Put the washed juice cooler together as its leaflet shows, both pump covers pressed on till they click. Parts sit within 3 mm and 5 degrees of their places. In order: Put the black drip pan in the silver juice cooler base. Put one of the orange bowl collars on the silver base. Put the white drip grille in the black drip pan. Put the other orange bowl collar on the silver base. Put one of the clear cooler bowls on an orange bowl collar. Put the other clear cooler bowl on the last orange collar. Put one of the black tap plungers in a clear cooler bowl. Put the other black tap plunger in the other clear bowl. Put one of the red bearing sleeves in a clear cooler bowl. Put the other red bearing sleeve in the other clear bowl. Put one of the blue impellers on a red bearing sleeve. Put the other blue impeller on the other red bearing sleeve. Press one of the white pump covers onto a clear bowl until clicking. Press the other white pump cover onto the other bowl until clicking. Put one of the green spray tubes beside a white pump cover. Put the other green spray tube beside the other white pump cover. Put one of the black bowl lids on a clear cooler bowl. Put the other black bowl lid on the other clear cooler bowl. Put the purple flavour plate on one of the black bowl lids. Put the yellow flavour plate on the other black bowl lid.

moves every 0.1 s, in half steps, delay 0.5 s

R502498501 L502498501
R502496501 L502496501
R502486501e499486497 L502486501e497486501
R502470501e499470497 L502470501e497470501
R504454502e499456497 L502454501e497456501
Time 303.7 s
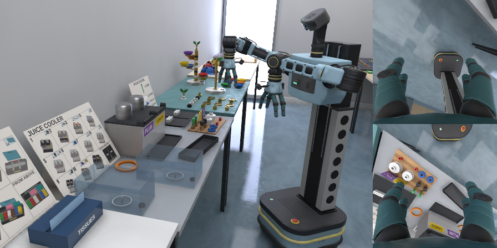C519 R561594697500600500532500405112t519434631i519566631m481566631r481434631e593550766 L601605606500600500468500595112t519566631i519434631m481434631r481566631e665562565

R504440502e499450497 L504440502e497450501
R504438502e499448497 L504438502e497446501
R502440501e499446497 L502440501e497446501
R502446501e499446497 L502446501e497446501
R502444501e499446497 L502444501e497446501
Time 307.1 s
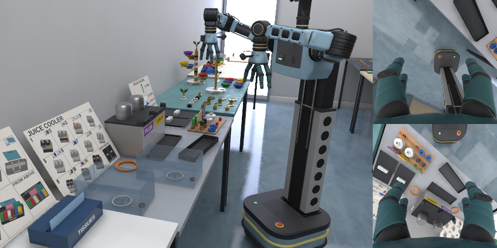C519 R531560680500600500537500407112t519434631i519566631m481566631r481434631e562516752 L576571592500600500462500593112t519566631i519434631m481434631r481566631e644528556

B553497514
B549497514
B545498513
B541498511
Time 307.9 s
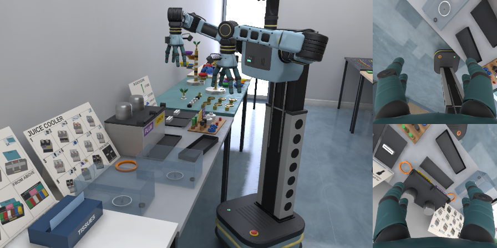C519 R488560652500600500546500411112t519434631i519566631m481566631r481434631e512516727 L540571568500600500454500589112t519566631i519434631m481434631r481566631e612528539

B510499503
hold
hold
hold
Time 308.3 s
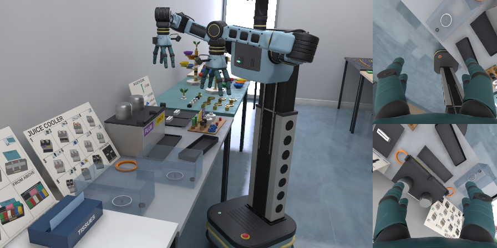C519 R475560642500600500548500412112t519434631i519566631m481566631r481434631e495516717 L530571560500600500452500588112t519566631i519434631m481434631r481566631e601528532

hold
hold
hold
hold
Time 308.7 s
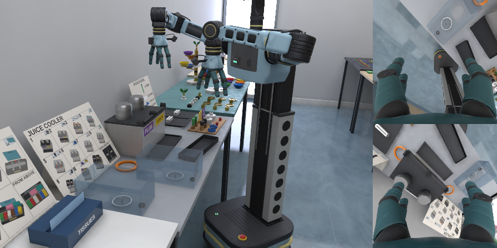C519 R472560640500600500549500413112t519434631i519566631m481566631r481434631e490516714 L527571558500600500451500587112t519566631i519434631m481434631r481566631e598528530

hold
R510508502500488500500t500502500i500498500m500498500r500502500 L518498495
R516520499500474500500t500512500i500488500m500488500r500512500 L534500485
R529538496500452500500 L562502467
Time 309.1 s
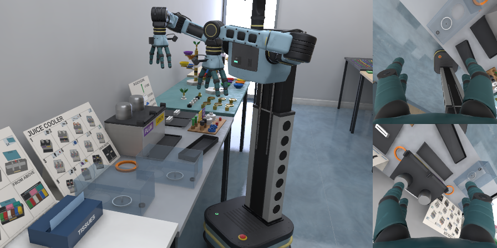C519 R472560640500600500549500413112t519434631i519566631m481566631r481434631e490516714 L527571558500600500451500587112t519566631i519434631m481434631r481566631e598528530

R541552493500432500500t500511500i500489500m500489500r500511500 L588502453
R550564492500416500500t500511499i500490499m500490499r500510499 L611504441
R554570492500408500500t500511500i500489500m500489500r500511500 L625504435
R556574493500404500500t500511500i500489500m500489500r500511500 L631504431
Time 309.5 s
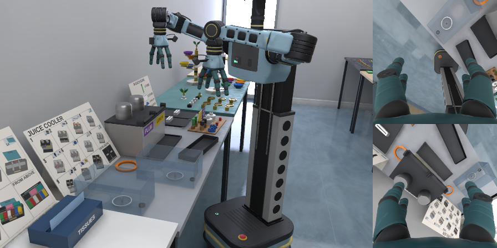C519 R473561640500600500552500415112t519436631i519564631m481564631r481436631e490516714 L529571558500600500451500587112t519566631i519434631m481434631r481566631e598528530

R556576493500402500500t500512500i500488500m500488500r500512500 L632504429
R556578493500402500500t500512500i500489500m500489500r500511500e492526490 L632504429
R554578492498402499500t500512500i500489500m500489500r500511500e492524488 L634504430
R556576493498402499500t500512500i500488500m500488500r500512500 L633504432
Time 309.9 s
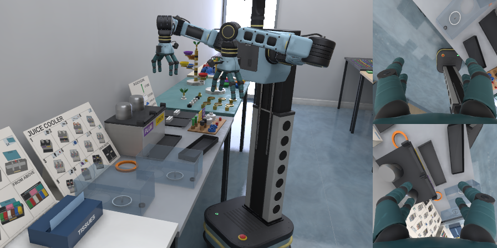C519 R479570639500600501582500443082t519452631i519550631m481550631r481450631e489520714 L544572549499600500451499587112t519566631i519434631m481434631r481566631e614531528

R556576493498402499500t500512500i500488500m500488500r500512500 L633504432e597538567
R556576493500402500500t500511500i500487500m500487500r500513500 L633504432e588520572
R554576492500402500500t500506500i500492500m500492500r500511500 L631504431e577498571
R554576492500402500500t500503500i500494500m500494500r500506500 L625504435e569472570
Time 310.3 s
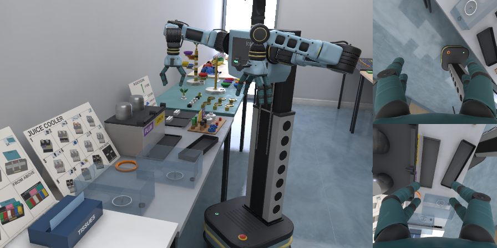C519 R489584637499600501600501499054t519467631i519537631m481537631r481463631e488525714 L566573536499600500451499587112t519566631i519434631m481434631r481566631e638537533

R555576495498400499500t500503499i500496499m500496499r500504499 L614502440e554460565
R554574494498402499500t500507498i500490497m500490497r500509497 L590498454e536454550
R555576495498402499500t500500499i500498500m500498500r500501500 L564498468e523460535
R556576493500402500500t500498501 L536498484e509474518
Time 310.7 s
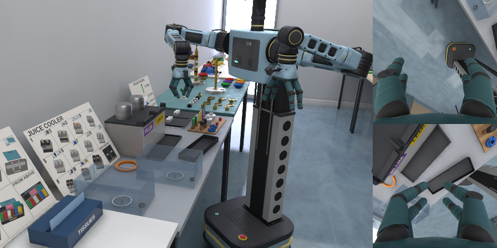C519 R498597635499600500584500555026t519481631i519523632m481523632r481478632e486530710 L589574524498600501451499587112t519566631i519434631m481434631r481566631e657543545

R554576492500402500500r500497501 L516498494
R554576492498402499500
R554576494498402499500
R555576495498402499500
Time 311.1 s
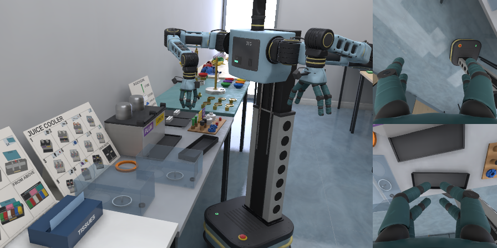C519 R508611634500600500538500593013t519486630i519515630m481515630r481485630e485535705 L607574514499600501451499587112t519566631i519434631m481434631r481566631e667538557

R555574495498402499500e512530442
R554572494498406499500e514528441
R549566494498412499500e515524443
R539552496498430499500
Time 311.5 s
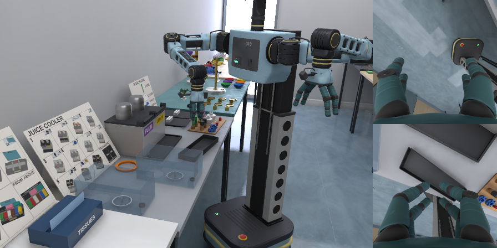C519 R517625632500600501479499598018t519483631i519517631m481517631r481483631e485542696 L610574512500600500451500587112t519566631i519434631m481434631r481566631e669534560

R527536499500450500500
R515520500500472500500
hold
hold
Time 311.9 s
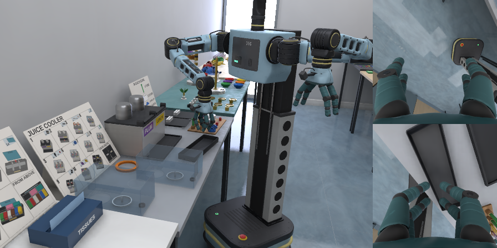C519 R527638630500600501428500570018t519483631i519517631m481517631r481483631e486547686 L610574512500600500451500587112t519566631i519434631m481434631r481566631e669534560

hold
hold
hold
R501498503
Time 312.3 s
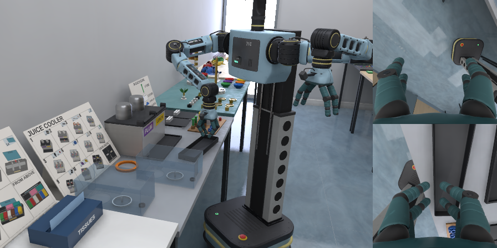C519 R531644629500600501411499546018t519483631i519517631m481517631r481483631e489550680 L610574512500600500451500587112t519566631i519434631m481434631r481566631e669534560

L502498505
R500498504
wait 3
R503514503497502501500
R505528504497504501500
R504546506
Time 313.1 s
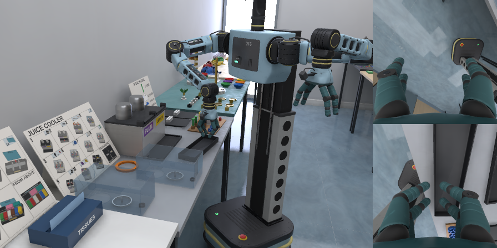C519 R531644629500600501411500546018t519483631i519517631m481517631r481483631e489551680 L610574512500600500451500587112t519566631i519434631m481434631r481566631e669534560

R504556506
R501564503
R501564503
R501558503 L501498503
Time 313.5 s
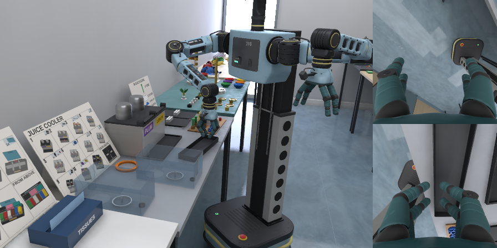C519 R531645630500600500411500547018t519483631i519517631m481517631r481483631e489551680 L611574512500600500451500587112t519566631i519434631m481434631r481566631e669534560

R501546503
R501528503
hold
hold
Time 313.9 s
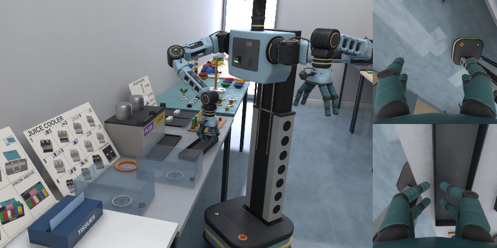C519 R532655630500600500412500547018t519483631i519517631m481517631r481483631e490557679 L610574513500600500451500587112t519566631i519434631m481434631r481566631e669534560

Rt500506500i500495500m500495500r500505500
hold
Rt500506500i500494500m500494500r500505500
Rt500506500i500494500m500494500r500505500
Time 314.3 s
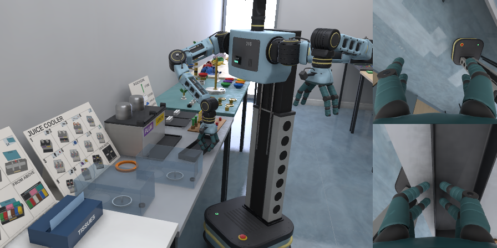C519 R532663630500600500412500547018t519483631i519517631m481517631r481483631e492562678 L611574512500600500451500587112t519566631i519434631m481434631r481566631e669534560

Rt500506500i500494500m500494500r500505500
Rt500501500i500494500m500494500r500505500
Ri500499500m500499500r500505500
Rt500507497i500492496m500491496r500507497
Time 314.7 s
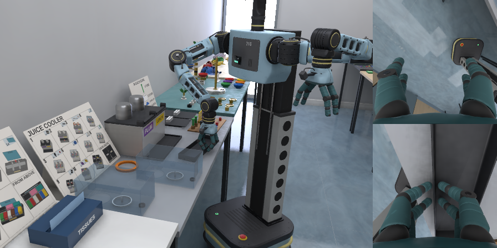C519 R532663630500600500412500547009t519488631i519513631m481513631r481487631e493562678 L611574512500600500451500587112t519566631i519434631m481434631r481566631e669534560

Rt500519490i500477486m500476486r500522487
Rt500527483i500464473m500464473r500534474
Rt500528481i500462469m500461469r500537470
Rt500527482m500462469r500536471
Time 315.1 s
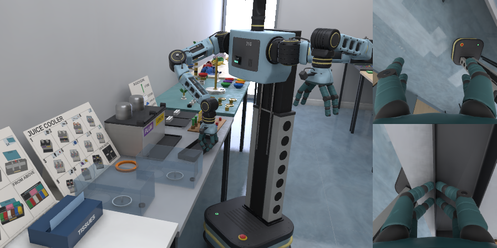C519 R532663630500600500412500547001t519491632i519508632m481508632r481492632e493562678 L610574513500600500451500587112t519566631i519434631m481434631r481566631e669534560

R501496503
R501480503
R494464504
R457454507501494503500
R415456511503486503500
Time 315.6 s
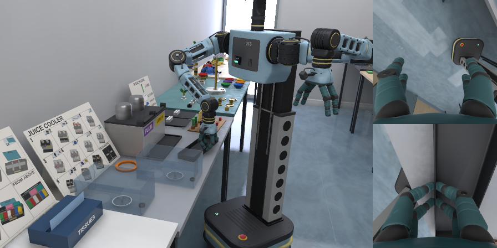C519 R532663630500600500412500547000t519494630i519506631m481506631r481494630e493562678 L610574512500600500451500587112t519566631i519434631m481434631r481566631e669534560

R375466517504480506500
R356476521503476508500e478466561
R358486520503478508500
R374492521503480508500
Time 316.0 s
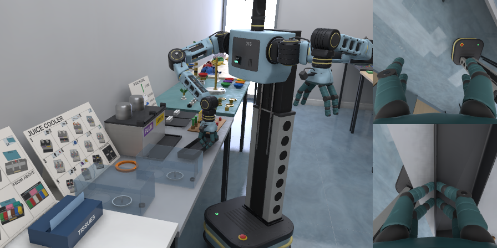C519 R531659630500600499412500547000t519494630i519507631m481506631r481494630e492561678 L611574512500600500451500587112t519566631i519434631m481434631r481566631e669534560

R399500517501486507500
R420508516e498504523
R436516514e502522525
R446520517498498504500
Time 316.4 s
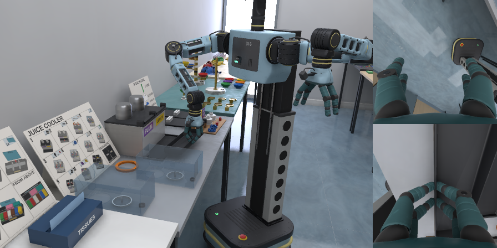C519 R510654633496600501407496536000t519495630i519507631m481506631r481494630e487552686 L610574512500600500451500587112t519566631i519434631m481434631r481566631e669534560

R459520516497498503500
R473516512494500504500
R486514507
R494512508
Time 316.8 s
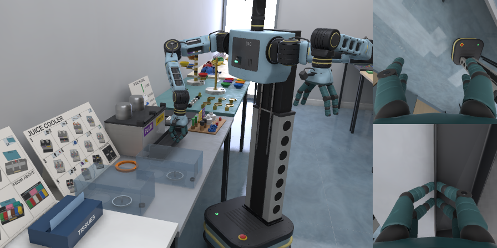C519 R494654635494600501405494529000t519495630i519507631m481506631r481494630e486551693 L610574513500600500451500587112t519566631i519434631m481434631r481566631e669534560

R496512509
R496512509503500499500
R497514505
R497514501505500498500
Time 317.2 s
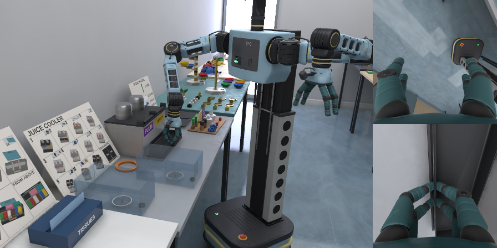C519 R486658637493600499404493528000t519494630i519506631m481506631r481494630e486554697 L610574513500600500451500587112t519566631i519434631m481434631r481566631e669534560

Rt500526483i500462469
R497506501
R497506501502502501500
hold
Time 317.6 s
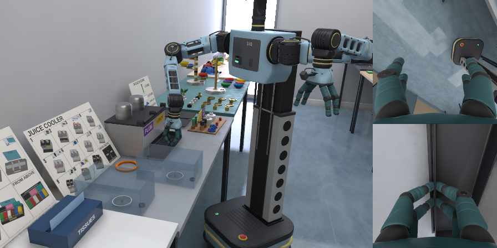C519 R486660638493600499404493528000t519494630i519506631m481506631r481494630e487555697 L611574512500600500451500587112t519566631i519434631m481434631r481566631e669534560

hold
hold
R497496501
R497488503
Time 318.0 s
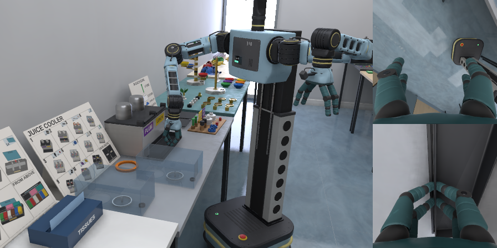C519 R486661638493600501404493528000t519494630i519506631m481506631r481494630e487556695 L611574513500600500451500587112t519566631i519434631m481434631r481566631e669534560

R495480502
R494476504503500499500
R493482506
hold
hold
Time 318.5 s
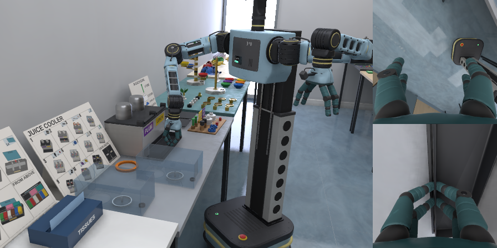C519 R486661638493600501404493528000t519494630i519506631m481506631r481494630e487556695 L611574513500600500451500587112t519566631i519434631m481434631r481566631e669534560

hold
hold
R489498506498502504500
R485502508497504507500t500525484m500462468
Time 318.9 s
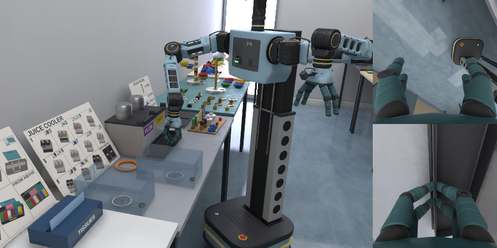C519 R486658638494600501404493528000t519494630i519506631m481506631r481494630e486554696 L611574512500600500451500587112t519566631i519434631m481434631r481566631e669534560

R484506510
R485510513
R487510514t500528482i500463470m500463470
R489510515504500502500
R490512513504500500500
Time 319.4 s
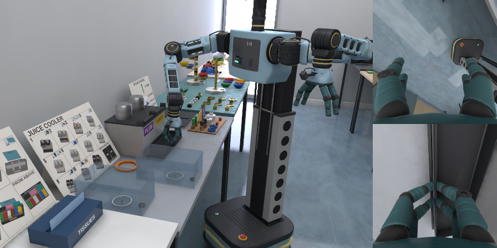C519 R486658638493600501404494528000t519494630i519506631m481506631r481494630e486554696 L611574512500600500451500587112t519566631i519434631m481434631r481566631e669534560

R490514507506502501500
hold
R489508504
hold
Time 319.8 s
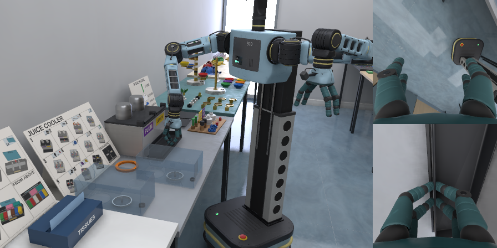C519 R486659638492600500405492529000t519493630i519505630m481505631r481493630e487555697 L611574512500600500451500587112t519566631i519434631m481434631r481566631e669534560

R489502506
hold
R497500501500500500500
hold
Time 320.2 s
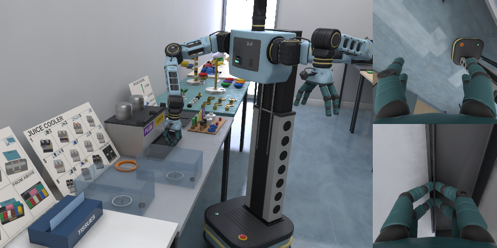C519 R486661638492600502404492528000t519493630i519505630m481505631r481493630e487556695 L611574513500600500451500587112t519566631i519434631m481434631r481566631e669534560

hold
hold
R501498503500500500500
hold
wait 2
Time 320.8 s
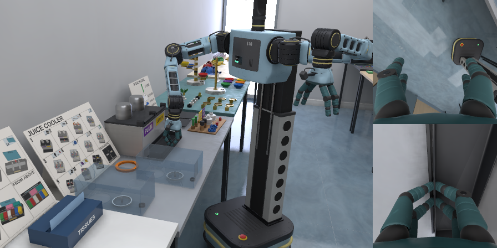C519 R486661638492600502404492528000t519493630i519505630m481505631r481493630e487556695 L611574513500600500451500587112t519566631i519434631m481434631r481566631e669534560

Rt500527482i500464470m500464470r500536471
Ri500464469m500464469
Rt500526482i500465469m500465469r500535471
Ri500464469m500464469
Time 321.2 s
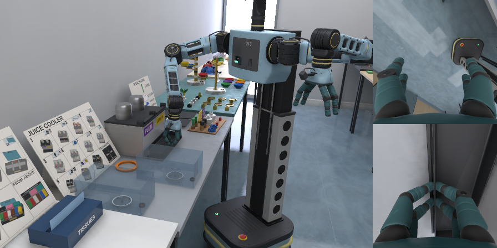C519 R486661638492600502404492528000t519493630i519506630m481506631r481493630e487556695 L610574512500600500451500587112t519566631i519434631m481434631r481566631e669534560

hold
R498500504t500514492i500478486m500478486r500521487
R491502505502502501500t500499499i500499499m500499499r500500499
R489502506t500496500i500504500m500504500r500496500
Rt500495500i500506500m500506500r500495500
